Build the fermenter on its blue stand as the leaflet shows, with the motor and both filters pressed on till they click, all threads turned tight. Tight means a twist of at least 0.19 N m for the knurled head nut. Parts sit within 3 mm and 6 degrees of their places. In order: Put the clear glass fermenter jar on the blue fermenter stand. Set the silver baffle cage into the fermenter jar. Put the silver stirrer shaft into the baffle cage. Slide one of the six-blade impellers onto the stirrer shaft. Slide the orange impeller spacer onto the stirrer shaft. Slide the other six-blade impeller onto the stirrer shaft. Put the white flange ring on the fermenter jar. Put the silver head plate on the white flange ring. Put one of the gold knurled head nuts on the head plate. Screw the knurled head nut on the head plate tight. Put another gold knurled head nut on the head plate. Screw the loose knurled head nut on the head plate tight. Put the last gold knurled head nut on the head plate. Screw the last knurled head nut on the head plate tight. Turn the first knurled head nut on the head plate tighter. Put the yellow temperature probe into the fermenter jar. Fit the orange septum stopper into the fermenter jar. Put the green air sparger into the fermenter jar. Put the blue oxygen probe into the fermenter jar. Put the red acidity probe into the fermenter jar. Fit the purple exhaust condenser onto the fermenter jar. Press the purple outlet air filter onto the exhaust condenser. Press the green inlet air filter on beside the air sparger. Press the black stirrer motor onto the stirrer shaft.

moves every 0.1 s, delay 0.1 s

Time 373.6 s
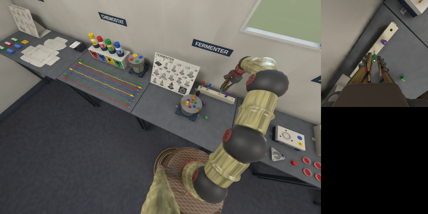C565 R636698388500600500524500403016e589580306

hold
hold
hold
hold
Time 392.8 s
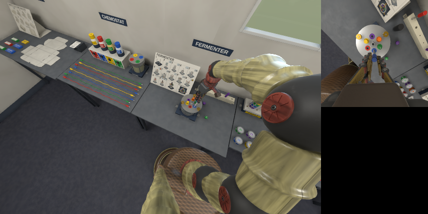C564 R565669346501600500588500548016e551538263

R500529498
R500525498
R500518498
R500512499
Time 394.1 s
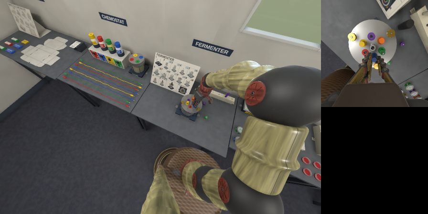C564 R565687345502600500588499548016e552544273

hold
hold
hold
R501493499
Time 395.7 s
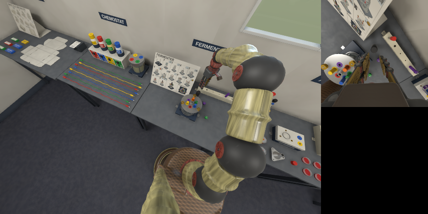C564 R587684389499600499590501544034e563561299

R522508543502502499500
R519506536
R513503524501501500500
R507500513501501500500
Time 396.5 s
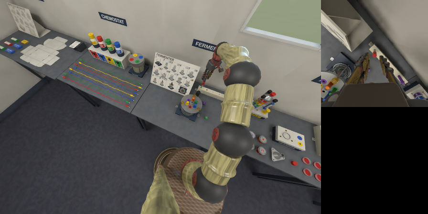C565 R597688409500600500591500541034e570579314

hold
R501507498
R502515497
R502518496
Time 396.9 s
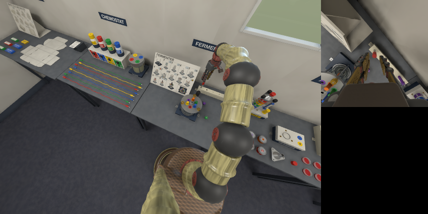C565 R597690409500600500591500541034e570580315

R501514498
R500512498
R500511498
R501506498
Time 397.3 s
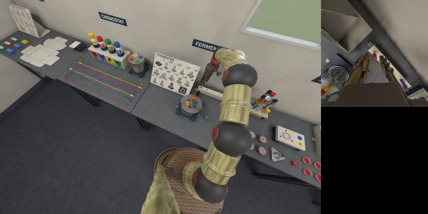C565 R597697408500600500591500541034e570583316

hold
hold
R500498498501500500477
hold
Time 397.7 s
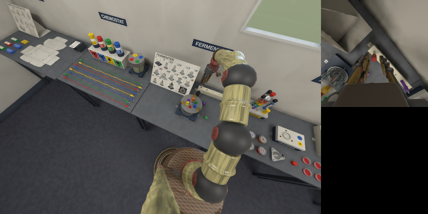C565 R598698408500600500591500541034e571584316

hold
hold
hold
hold
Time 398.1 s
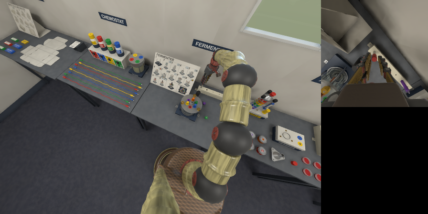C565 R597699408500600501591500541020e571584316

hold
hold
R500499499500500500494
hold
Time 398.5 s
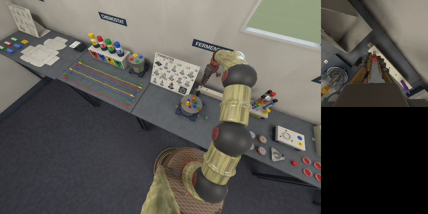C565 R597699408500600501591500541016e571584316

hold
hold
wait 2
R501486498
R500472498
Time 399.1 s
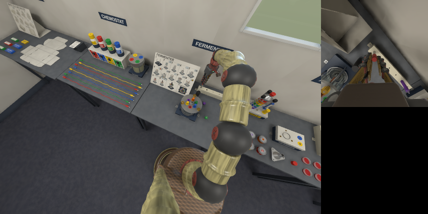C565 R597698408500600500591500541016e570583316

R499454497
R496448491
R489450480500502500500
R482458469499504500500
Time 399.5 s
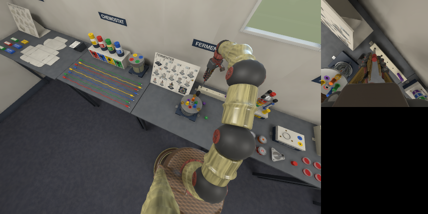C565 R596681406500600501591499541016e569575311

R477464462499505500500
R475467460499505501500
R475469459499505501500
R475470458499505501500
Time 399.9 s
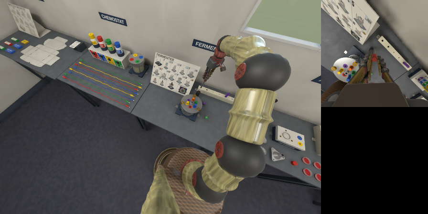C564 R586666391500600501594499534016e563558298

R475471457499504500500
R474472457499504500500
R473475456499505501500
R472479454499506501500
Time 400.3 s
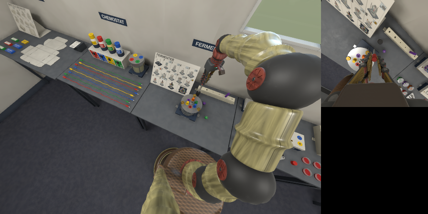C564 R575655374501600502596499528016e556544280

R471484453499505501500
R471488453499505500500
R472499455499505500500
R475511459499505501500
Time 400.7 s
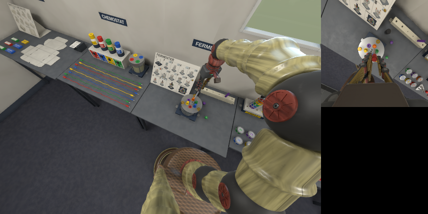C564 R563649355501600502598499520016e550535262

R484520472
R493521486499502501500
R498519495
R499513498
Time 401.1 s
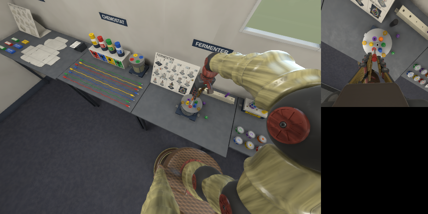C564 R557658346500600500599500515016e548534256

R500505498
R500500497
hold
hold
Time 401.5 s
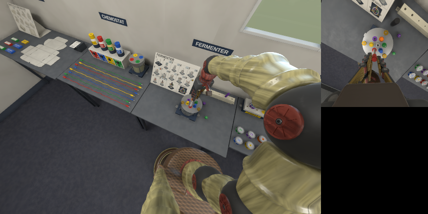C564 R556660345500600501599500515016e548535257

hold
hold
hold
R501498498
hold
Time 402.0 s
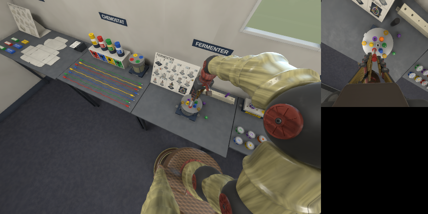C564 R556660345500600500599500515016e548535257

hold
R500499498
hold
R501500497
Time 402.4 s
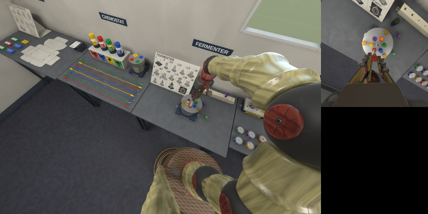C564 R556661345500600500599500515016e548535257

R501502497
R501503497
R500503498
R500503498
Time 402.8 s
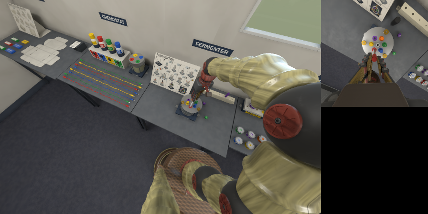C564 R556662345500600501599500515016e548535257

R501503498
R501501499
hold
hold
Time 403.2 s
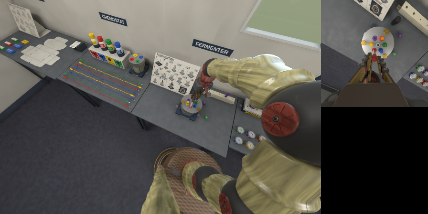C564 R556664345500600500599500515016e548536258

hold
hold
hold
R500498498
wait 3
R501509498
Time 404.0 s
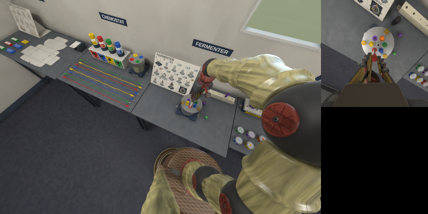C564 R556664344500600500599500515016e548536258

R501519498
R500527498
R500528499
R500528498
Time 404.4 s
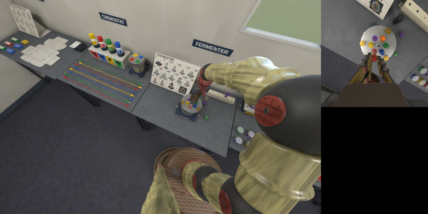C564 R556673344500600500599500515016e548538262

R501526498500500500500
R501521498
R500515499
R500511498
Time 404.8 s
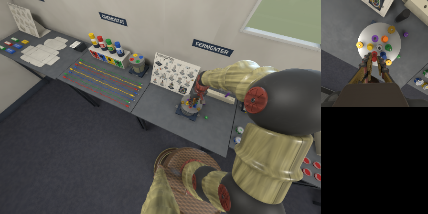C564 R556683344500600500599500515016e549542268

R500509498
hold
hold
R501498499
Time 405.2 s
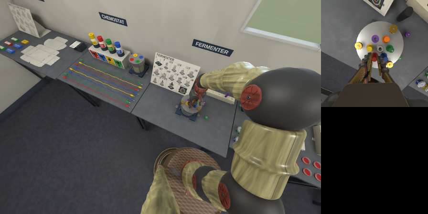C564 R556687344500600500599500515016e549543271

hold
R501498499500500500510
R500498499500500500506
hold
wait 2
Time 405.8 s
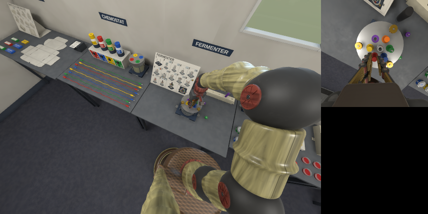C564 R556687344500600500599500515017e549543271

hold
R501497498
R503487499
R507477502500500500512
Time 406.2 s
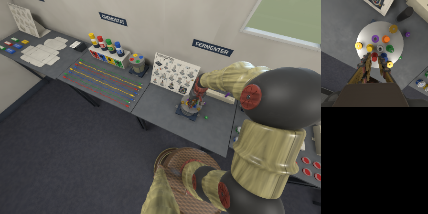C564 R556687344500600500599500515022e549543271

R522477508500501500500
R537485514500503500500
R547494518500504500500
R549498520500504500500
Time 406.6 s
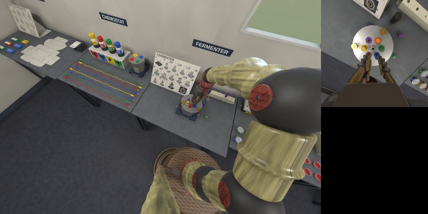C564 R568679349500600500599500513022e554542272

R549502519500504499500
R549503518500504499500
R548505518501504499500
R548507518501504499500
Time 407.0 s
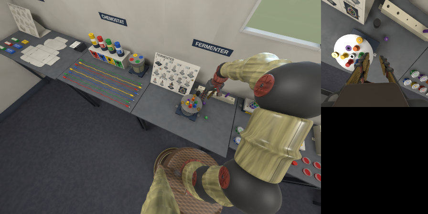C564 R585680356499600499600501508034e561546277

R548508518500503499500
R548508519500503499500
R548509519501504499500
R548509518501504499500
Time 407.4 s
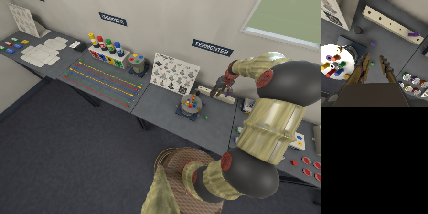C564 R606683364499600499600501502034e571554286

R548508518501504499500
R548508519501504499500
R548508519501504499500
R548508519500504499500
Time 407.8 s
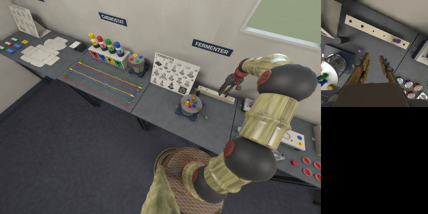C564 R626688373499600500600501496034e583564294

R545508518500503499500
R540507516501503499500
R529505511
R517501506501502499500
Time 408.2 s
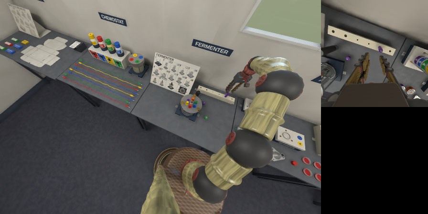C565 R647692381499600499600501491034e595579301

R507499502
R502498501
hold
hold
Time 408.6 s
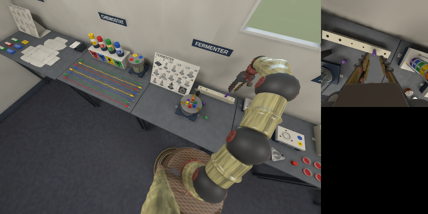C564 R651692382500600500599500490034e596580302

hold
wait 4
R499498499
R498498499
hold
